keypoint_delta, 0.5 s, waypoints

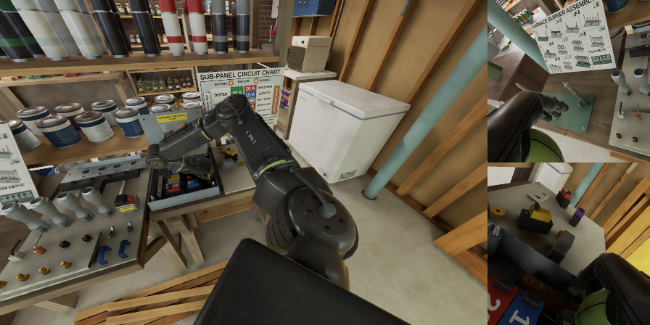R -153 490 490, 16 98 14, 93 -20 31, 1, tips 15 37 124, 16 61 126, 7 45 62, -11 43 55, -22 42 50. L -550 210 60, 0 100 0, 88 0 -48, 96, tips 15 12 123, 21 -106 124, 4 -106 125, -13 -107 122, -28 -104 102. Base. Head -61 40. Camera 1356, 0 64 77, 100 0 0

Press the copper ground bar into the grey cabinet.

R498501499494502498504500501t500496500i500504499m500500500r500499500l500500500 L500500501 B500500500
